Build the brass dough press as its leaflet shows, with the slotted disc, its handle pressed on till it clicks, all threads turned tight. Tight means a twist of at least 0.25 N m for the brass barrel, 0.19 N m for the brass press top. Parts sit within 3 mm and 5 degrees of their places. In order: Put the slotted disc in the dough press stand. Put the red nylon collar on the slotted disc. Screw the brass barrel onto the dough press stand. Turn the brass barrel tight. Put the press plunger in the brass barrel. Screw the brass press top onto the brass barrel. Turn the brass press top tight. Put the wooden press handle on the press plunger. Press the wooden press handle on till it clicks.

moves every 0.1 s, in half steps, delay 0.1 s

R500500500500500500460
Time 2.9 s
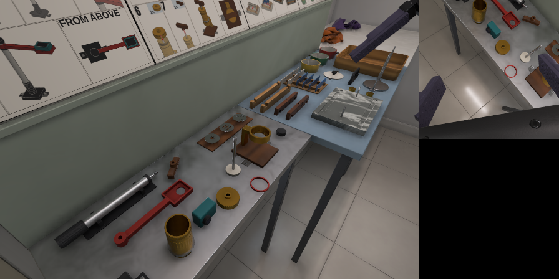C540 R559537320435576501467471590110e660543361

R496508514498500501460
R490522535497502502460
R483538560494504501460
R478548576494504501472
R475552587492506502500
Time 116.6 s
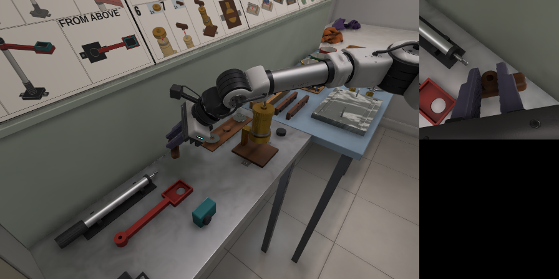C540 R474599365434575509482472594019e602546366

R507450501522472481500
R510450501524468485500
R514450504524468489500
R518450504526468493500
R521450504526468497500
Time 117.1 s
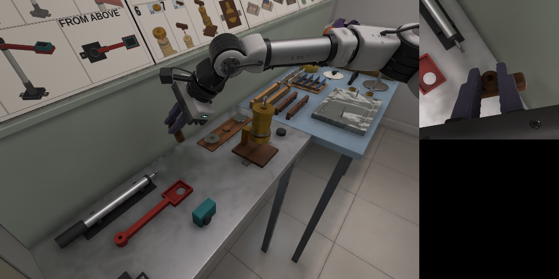C540 R476586366442581509454459579019e602539364

R524452505525468500500
R524454507525470504500
R528458510526470506500
R533462509527470508500
R534466508528472510500
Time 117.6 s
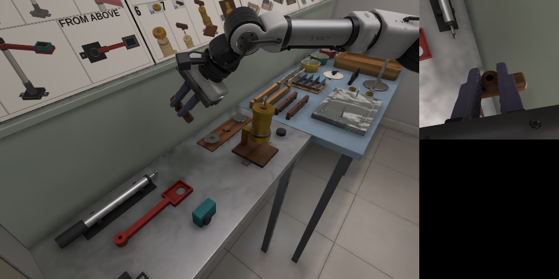C540 R482574368437577511438442552019e611536365

R535470510530474513500
R535472510530476513500
R538476511529476516500
R538480511529478516500
R535484510529480516500
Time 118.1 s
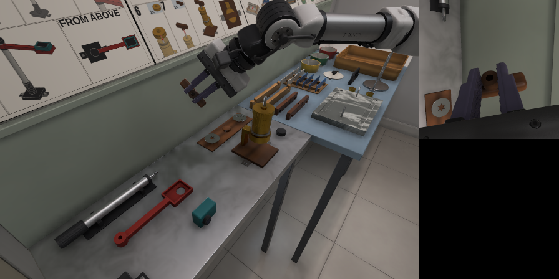C540 R492567370426565514438424521019e627537367

R522490506519486510500
R508496502
hold
hold
hold
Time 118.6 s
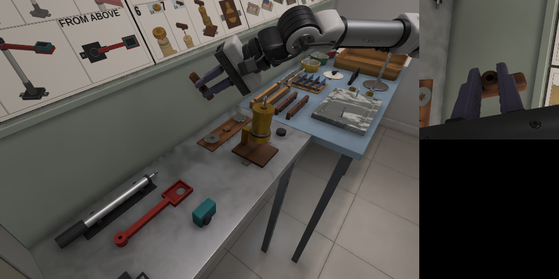C540 R495565371421559515441419507019e632539367

R516496505513494507500
R530492509526488513500
R541490512533484518500
R538490511533484518500
R538492511534486520500
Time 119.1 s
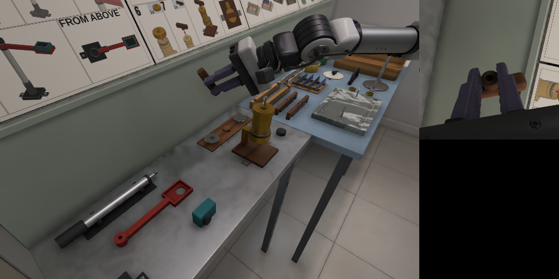C540 R502563373413546517451414485019e644543366

R538494511534486520500
R538494511536488519500
R538494511535490517500
R537494509535492517500
R540496510536492519500
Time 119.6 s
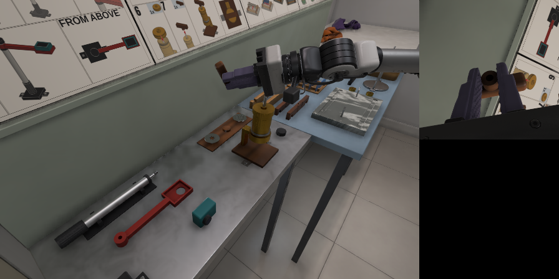C540 R512561376405525519469416455019e658554364

R540496510536494519500
R540496510536496519500
R538494511536498519500
R540494510537498518500
R540496510537500516500
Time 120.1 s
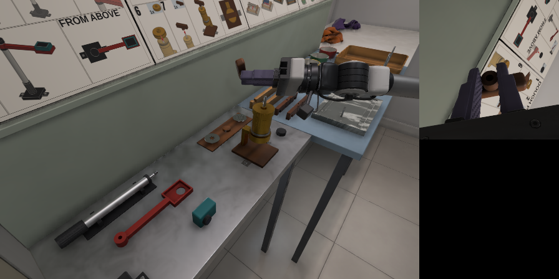C540 R522560378402502520484431430019e668573359

R542498509537502516500e525584470
R542500509537502516500e524592466
R544502512538504515500e518590463
R542506513538506515500e515580462
R536514512538506515500e513572461
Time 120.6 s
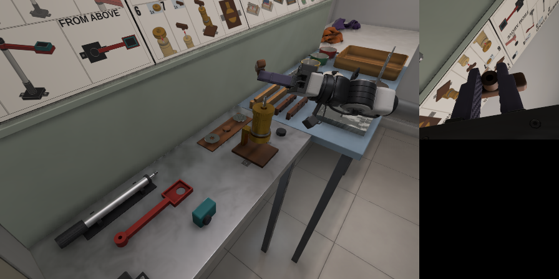C540 R532560381404481520490456411019e674594351

R529524511537508514500
R523532512539510513500
R513540511538512511500
R505542509537512509500e486556476
R497542506536514507500e480548481
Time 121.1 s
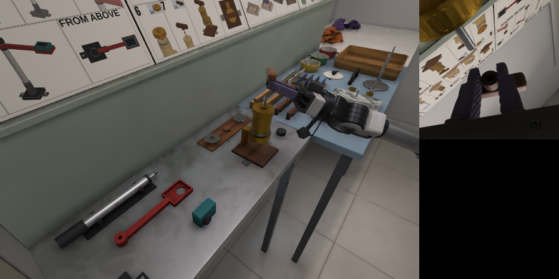C540 R537567384409464519485486402019e673611342

R492540507532514505500e480542484
R492526502522508502500e483530489
Re493512495
hold
hold
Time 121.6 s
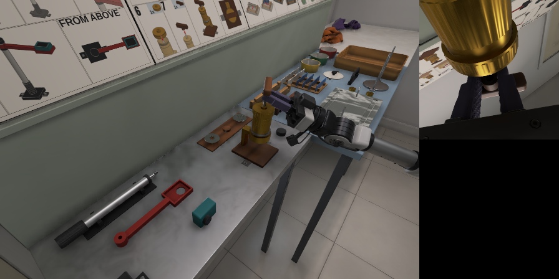C540 R536573384411459519479501402019e670616340

hold
R499500498503500501500
R496500497
R496504497
R499510498
R500512500
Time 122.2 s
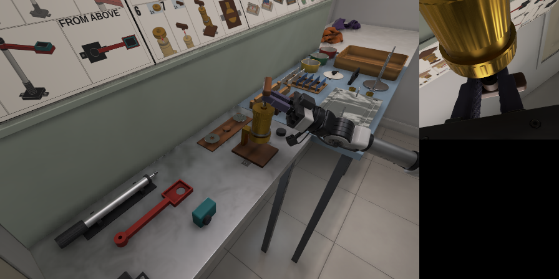C540 R535573384411458518479502402019e670617340

R500512500
R500514500
R500516500
R500510500
R500504500
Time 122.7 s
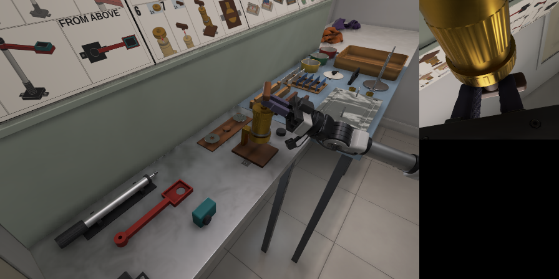C540 R535577384411458518479502402019e670618339

hold
hold
R500500500502500499511
hold
hold
hold
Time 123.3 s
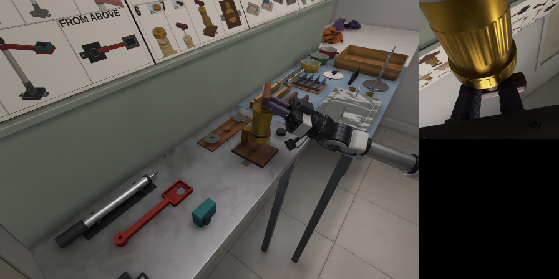C540 R535577384411459518479503402027e670618339

hold
hold
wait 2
R508500498
R525500495
R539500492
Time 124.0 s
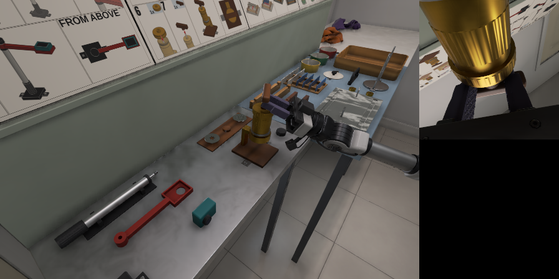C540 R537577383411458518479503402030e672617338

R544502489
R535498492494500494500
R515492498483502482500
R501486502477502474500
R498486501473504472500
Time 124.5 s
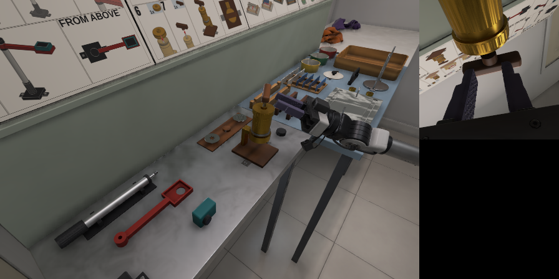C540 R544576382407470522478496403030e681609336

R499488503472504470500
R499488503470506471500
R499486503471508473500
R498486501471508473500
R501486502471508473500e504418528
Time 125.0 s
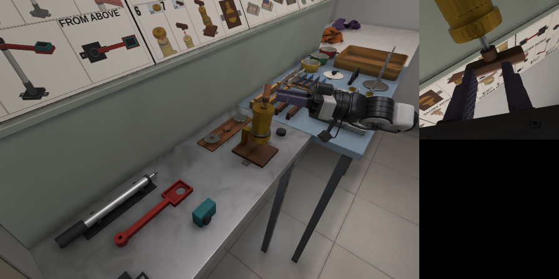C540 R544573383405501531470478407030e686590343

R501486502469510474500e497420527
R500488500470512475500e491416525
R500486500470514475500
R501488502470514475500
R501486502470514478500
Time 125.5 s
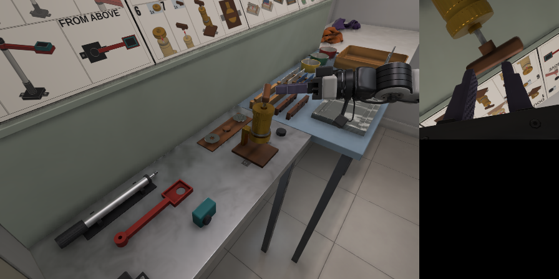C540 R544570383412531536454464419030e684568349

R500486500470516478500
R498488501471516477500
R497488502471518477500
R495488503471518477500
R494490501471520477500
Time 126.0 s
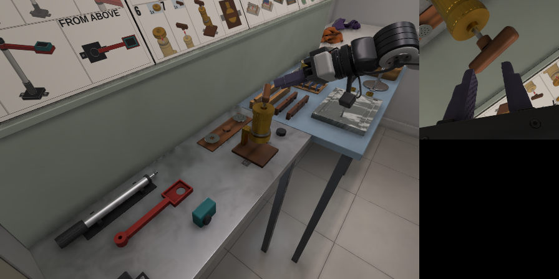C540 R544567384426557537435456438030e676548353

R493492499472520479500
R493492499472520479500
R491492500472520479500
R489492501472522479500e437476523
R489494501472524479500e438486525
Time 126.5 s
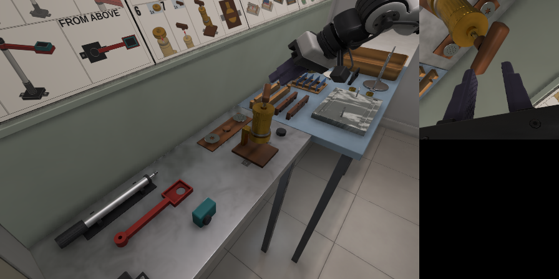C540 R542565384446578532418459462030e663535356

R489496501472524479500e434490525
R489496501475524480500e431492524
R490498499475524480500e429502525
R490498499475524480500e427508525
R488496500476524477500e427496517
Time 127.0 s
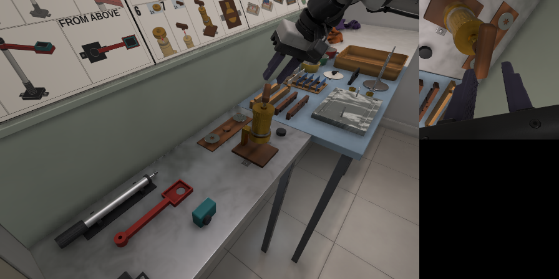C540 R539564384468592522405469489030e645534363

R488496500476526477500
R488500500477526479500
R490506499477526479500
R495510498478526478500
R498514497478526478500
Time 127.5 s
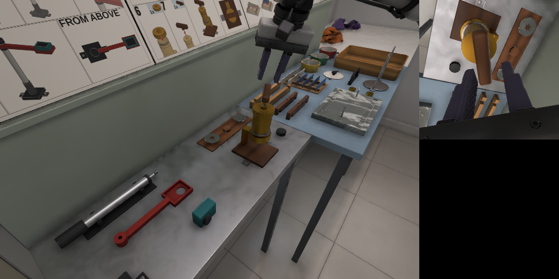C540 R537565384490599507402490515030e629530364

R501514497483520482500
hold
hold
R502500499500500500500
hold
